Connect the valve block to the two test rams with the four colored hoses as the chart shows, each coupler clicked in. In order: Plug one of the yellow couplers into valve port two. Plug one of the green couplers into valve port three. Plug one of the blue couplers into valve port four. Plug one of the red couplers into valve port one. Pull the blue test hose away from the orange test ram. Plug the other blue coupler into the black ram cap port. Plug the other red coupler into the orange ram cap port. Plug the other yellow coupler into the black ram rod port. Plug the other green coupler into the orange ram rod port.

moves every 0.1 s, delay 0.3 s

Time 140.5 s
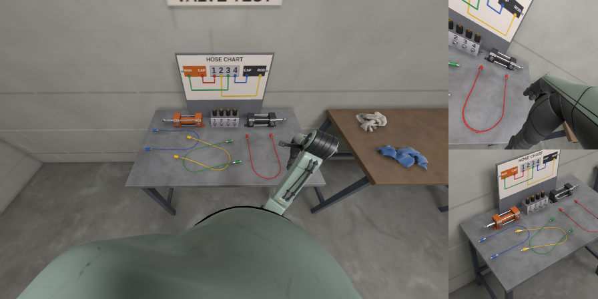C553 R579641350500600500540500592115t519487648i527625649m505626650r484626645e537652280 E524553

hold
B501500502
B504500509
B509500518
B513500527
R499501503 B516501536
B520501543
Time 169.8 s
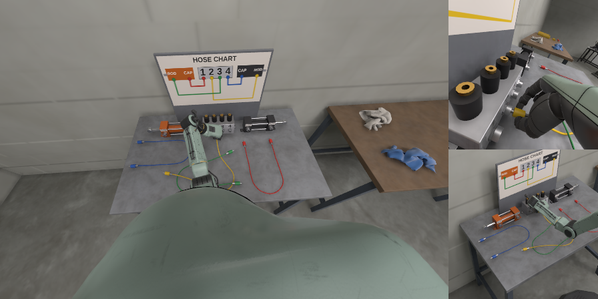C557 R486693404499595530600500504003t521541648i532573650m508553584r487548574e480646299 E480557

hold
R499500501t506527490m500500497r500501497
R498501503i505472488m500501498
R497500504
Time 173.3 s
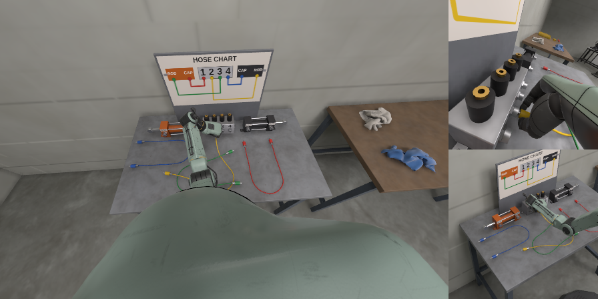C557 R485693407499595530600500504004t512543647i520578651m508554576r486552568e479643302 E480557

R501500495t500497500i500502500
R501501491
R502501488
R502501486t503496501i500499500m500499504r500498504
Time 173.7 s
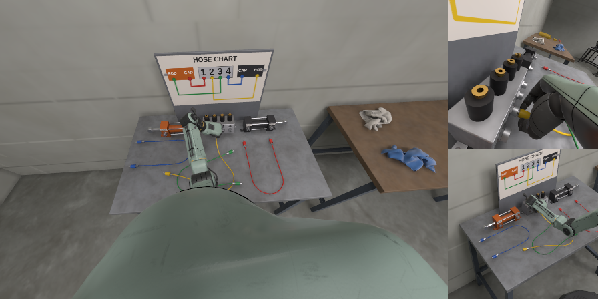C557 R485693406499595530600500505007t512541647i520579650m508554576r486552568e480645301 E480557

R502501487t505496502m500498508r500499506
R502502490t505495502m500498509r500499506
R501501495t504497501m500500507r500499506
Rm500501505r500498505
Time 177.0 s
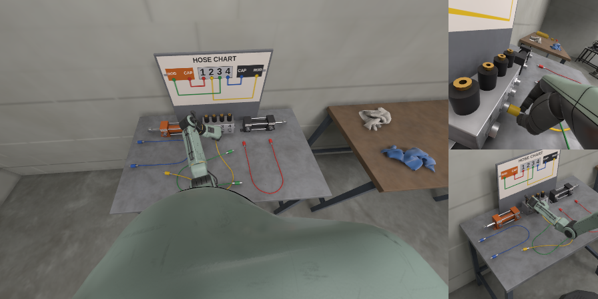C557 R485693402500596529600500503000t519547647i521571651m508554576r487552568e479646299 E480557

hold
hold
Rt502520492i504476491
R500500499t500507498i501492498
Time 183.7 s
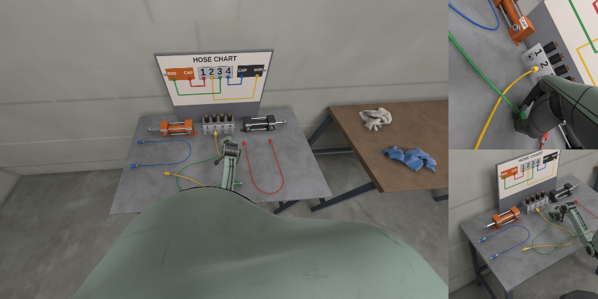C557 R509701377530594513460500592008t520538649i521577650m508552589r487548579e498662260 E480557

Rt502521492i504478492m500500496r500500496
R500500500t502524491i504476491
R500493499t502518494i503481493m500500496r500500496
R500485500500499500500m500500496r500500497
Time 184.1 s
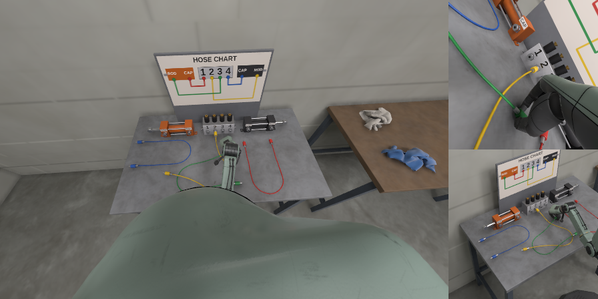C557 R509701377530594513460500592005t520540649i521574650m508553588r487549578e498662260 E480557

R500477501500491502500t502510497i502489496m500500496r500500497
R500473501500481504500i502489497m500500496r500501497
R500475503500474505500t501513496i502487496m500500496r500501497
R499478506501470506500t501516495i502484495r500501497
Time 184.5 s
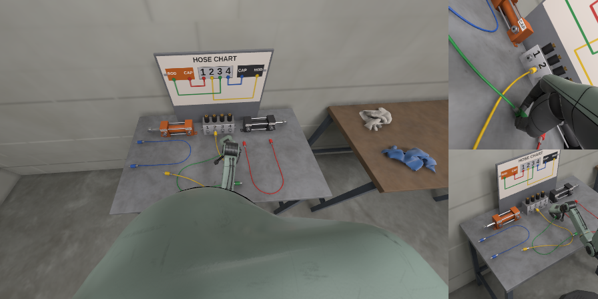C557 R509698377530594514459500591004t519540648i521574650m508553584r487549574e498662260 E480557

R495483510501468504500t502518494i503481493m500500497r500501497
R491488514501468501500t502520493i503479492m500501497
R489493518499468498500t503523492i504476491r500501498
R489498520498467496500t503524491i504476491r500502499
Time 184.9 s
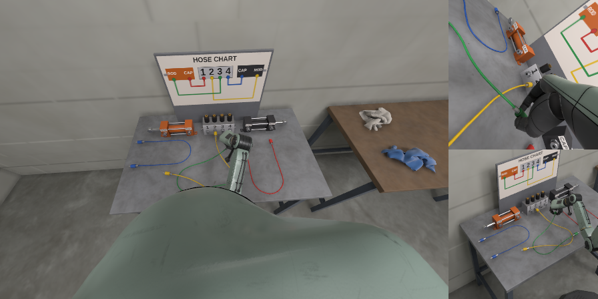C557 R508687378517596523429495571004t520540648i521574650m508553579r487550570e502660268 E480557

R489502521499467497500
R490505521501469498500
R493509522501477499500
R495513522501487499500
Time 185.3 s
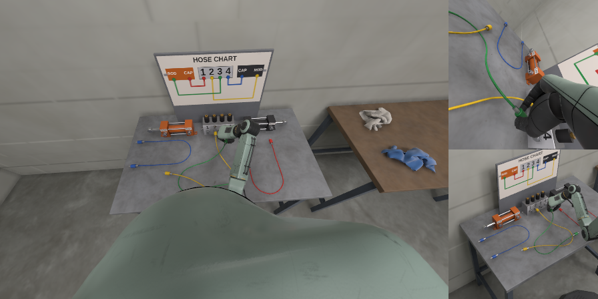C557 R502684387505596529402498522004t520541648i521574650m508554576r487552567e509651291 E480557

R496513519501495500500
R498510514
R500507509
R500504505
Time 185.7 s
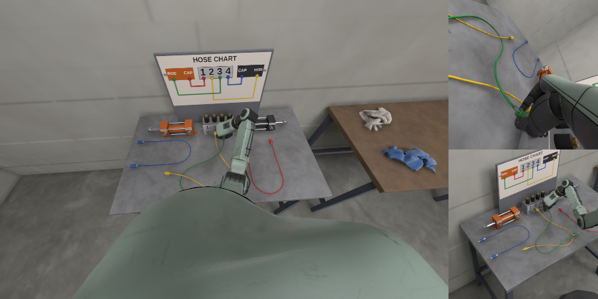C557 R499688396498595531400500493004t520541648i521574650m508554576r487552567e510644303 E480557

R500502502t502522492i504477491m500500499
Rt502514496i503484495r500500499
Rt501509498i502489497
hold
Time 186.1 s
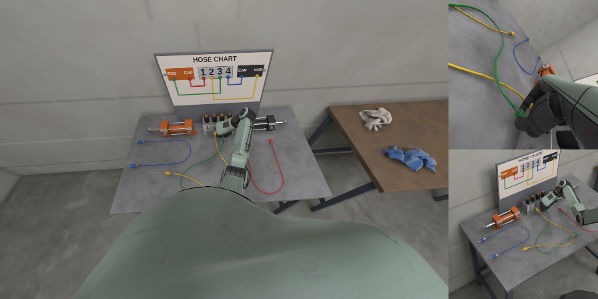C557 R498692400497595531400500492004t520541648i521574650m508554576r487552567e511641307 E480557

R500500500t501510497
Rt501511497r500500501
hold
hold
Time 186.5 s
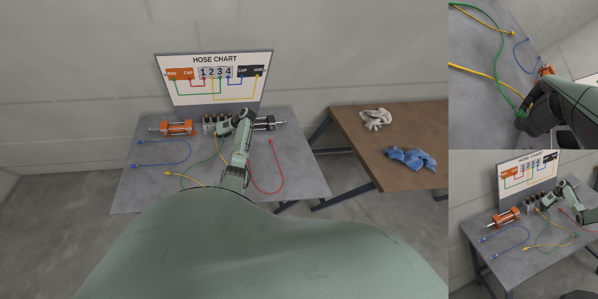C557 R498692401497595531400500492005t520540649i521574650m508554575r487552567e511641307 E480557

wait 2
R501500501501499500500
R501500503502499500500
R501501504502499500500
R501501505502499500500
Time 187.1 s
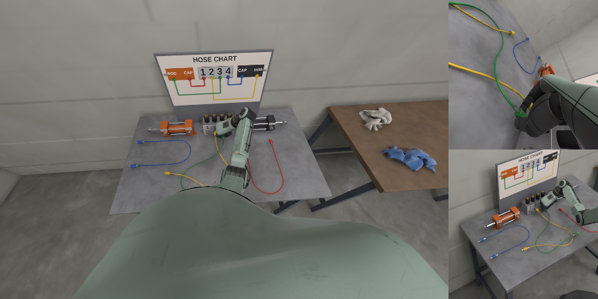C557 R498692401497595531400500492005t520540649i521574650m508554575r487552568e511641307 E480557

R500500505
R499500505
R499500505
R500500504
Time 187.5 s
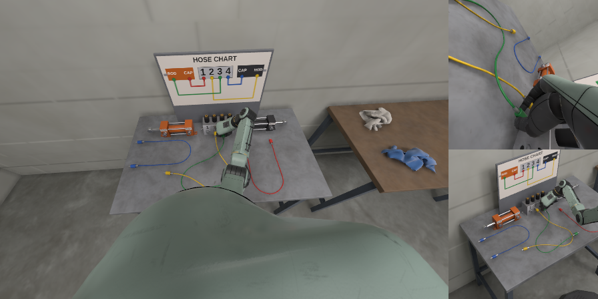C557 R499692403497594534400500491005t520540649i521574650m508554575r487552568e511640307 E480557

hold
Rt500512496i502487496
Rt500515495i502485495
Rt500517494i502482494
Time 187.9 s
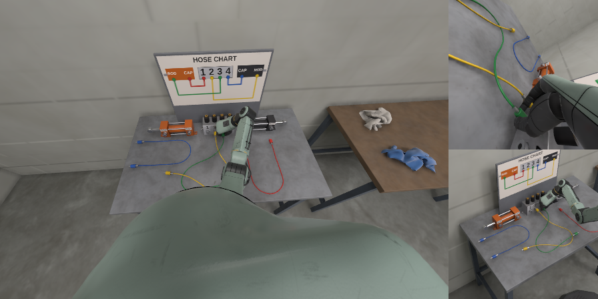C557 R499692405497594534400500491005t521540649i521574650m508554575r487552568e511639309 E480557

Rt501520493i503479492
R500500504t501523492i504476491
R500500506t501524492i504475491
R500499507
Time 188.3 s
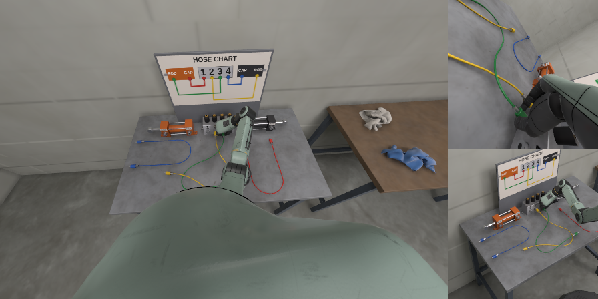C557 R499692405497594534400500491005t521540648i521574650m508554575r487552568e511639309 E480557

R500499507
R500500506
hold
hold
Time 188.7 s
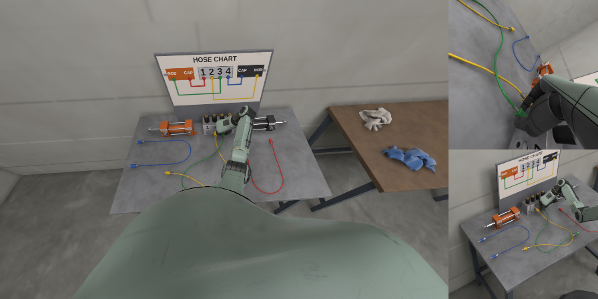C557 R499692406497594534400500490004t521541648i521574650m508554575r487552568e511637311 E480557

R500500503t499517494i503481493
R500500502t500506498i501493498
R500500501t500499500i500501500
R500500500
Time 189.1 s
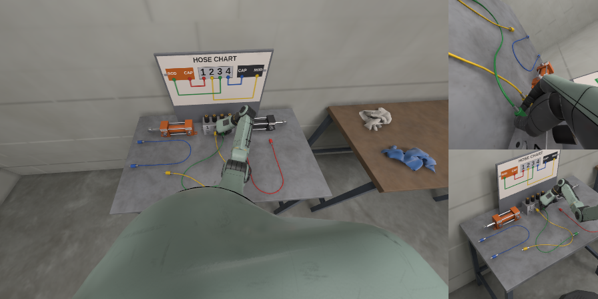C557 R498692407497594534400500490004t522541648i521574650m508554575r487552568e511637312 E480557

R500500499t500499500
R500501498i500501500
R500501496t500497500i500502500
R500501494t500496500i500504500
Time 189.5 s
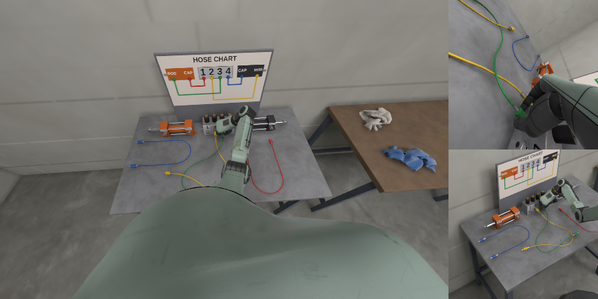C557 R498692406497594534400500491007t522539649i521576650m508554575r487552568e511638311 E480557

R500502492500501500500t500497500i500503500
R500502491t499497500i499500500m500499506r500498505
R500502492t498498500m500499507r500497508
R501501494i500499500m500501508r500497508
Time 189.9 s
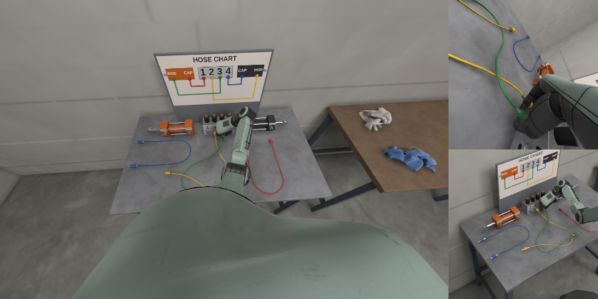C557 R498693404497594534400500491012t522535649i521580650m508554575r487552568e511640308 E480557

Rm500500505r500499506
Rm500501504r500499504
R499500500r500500503
Rm500500503
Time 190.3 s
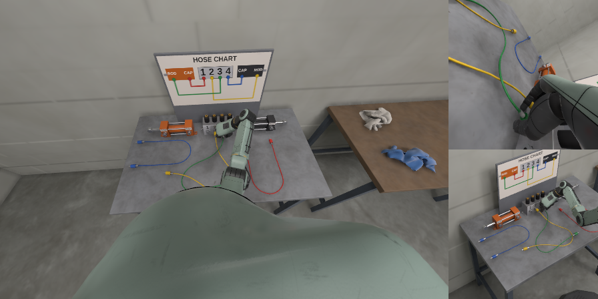C557 R499693401497594534400500491013t520534649i520579650m508553583r487549576e511642305 E480557

Rr500500501
Rm500500502
Rt499503500i500495500m500499503
Rt499505500i500494500
Ri501494500
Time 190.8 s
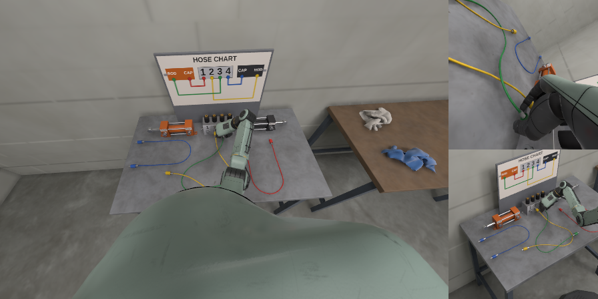C557 R499694401497594534400500491013t520534649i521579650m508553587r487549579e511642305 E480557

Rt500504500i501493500
Rt500504500i501494500
Rt500504500i500494500
Rt500504500
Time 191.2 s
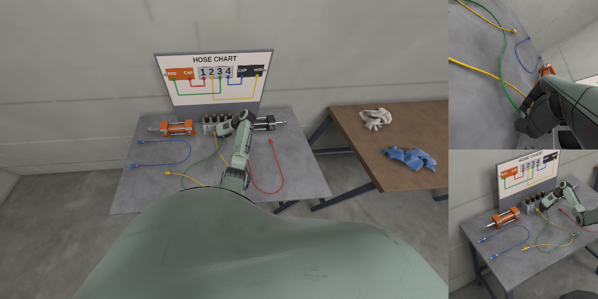C557 R499694401497594534400500491005t519538649i521573651m508552590r487548579e511642305 E480557

Rt500501500
Rt501509497i502488496m500500498r500500499
Rt502518493i504479491m500499496r500500496
Rt502526489i505473487
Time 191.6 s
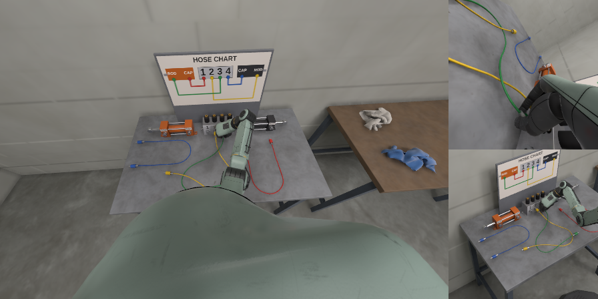C557 R498694401497594534400500491000t520541649i521569651m508552590r487548579e511642305 E480557

Rm500500496r500500496
R500499501t502526489i504476488m500500496r500500497
R500497503m500500496r500500497
R500495505t502522491m500500496r500501497
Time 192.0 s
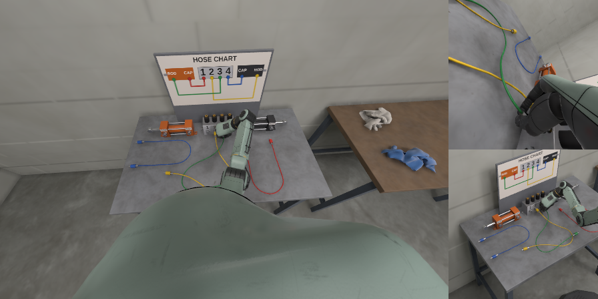C557 R499694401497594534400500492000t521546647i523562648m508551586r487548576e511642305 E480557

R500495508m500500496r500501497
R501494510
R501493510t500521491i503479489m500500497r500501497
R501493511
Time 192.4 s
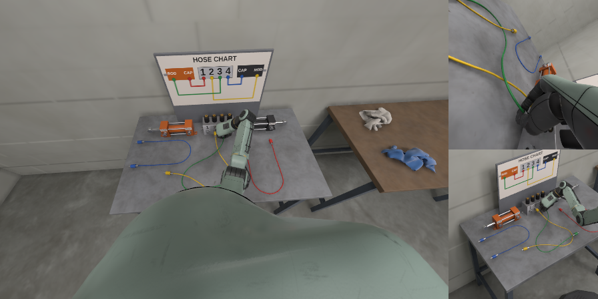C557 R499695401497594533400500491000t522549646i524559647m508552581r487549572e511641306 E480557

R501492511m500501498r500501498
R501492511i503478489r500501498
R501492511
Rm500502499
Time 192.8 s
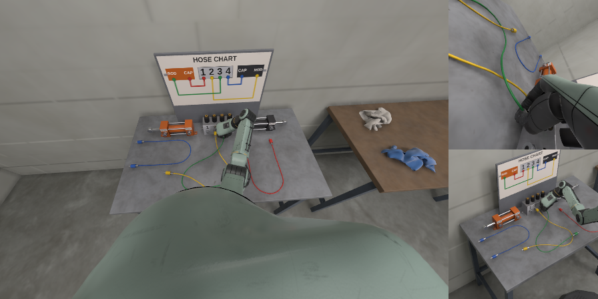C557 R499695403497594533400500491000t525551646i524559648m508552578r487550569e511640308 E480557

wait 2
R501493506t499510496i502488495m500499500
R500493501t500501500i500499500
R500494498501501500500t500499500i499500500
R500496496i499500499
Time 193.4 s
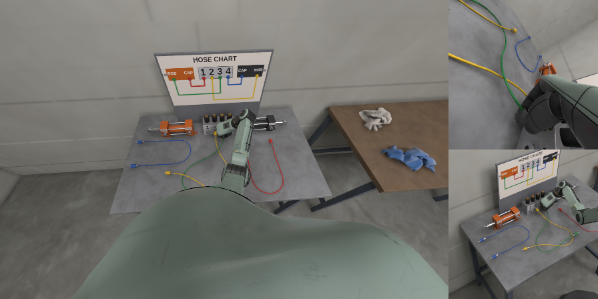C557 R499695403497594533400500491000t525550646i524560648m508554576r487551567e511640308 E480557

R499495496t500500499
Ri500499499
R499497499t500497499i500503499m500500501r500500501
R499497499t496492501i498510500m500499507r500498506
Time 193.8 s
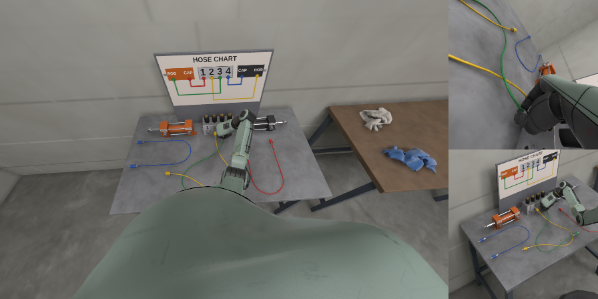C557 R499694401497594534400500492000t525547647i523564649m508553576r487551567e511642305 E480557

Rt494489501i497513500
Rt493489502i497513501r500499506
R500500499t497495501i499505501m500500503r500499507
Rt499501501i500500501m500500503r500499506
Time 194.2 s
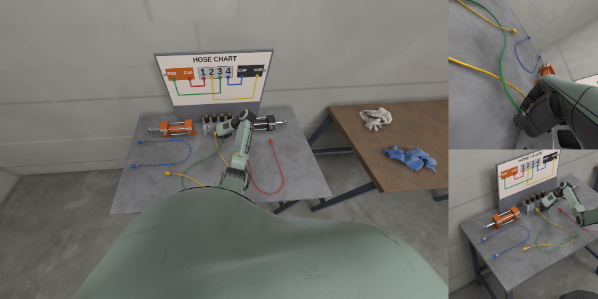C557 R498693401497594535400500492002t524541647i522571649m508552580r487550571e511642305 E480557

hold
Rm500500503r500500502
Rt500502500m499501504
Rt500505500i500496500
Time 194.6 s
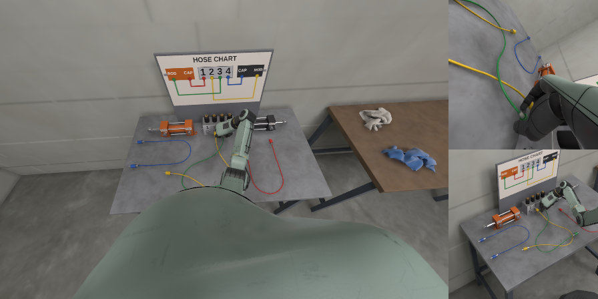C557 R498693401497594534400500492012t519534649i521578650m508552585r487548578e511642305 E480557

Rt500505500i500495500
Rt500505500i500495500m500500501
Rt500505500i500495500
Rt500505500i501495500
